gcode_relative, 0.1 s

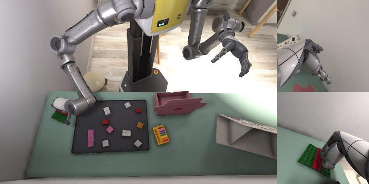R 191 -741 42, -18 -19 -97, -76 -60 26, 0, tips 23 48 87, 19 52 135, 7 47 81, -11 43 71. L 525 15 440, 47 -86 -20, -88 -46 -10, 104, tips 9 10 133, 25 -112 135, 6 -113 135, -11 -113 131. Base. Camera 677 -520 943, -38 25 -89, 47 88 5

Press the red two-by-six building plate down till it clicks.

T1 G91 G1 X-1.1 Y0.3 Z-4.5
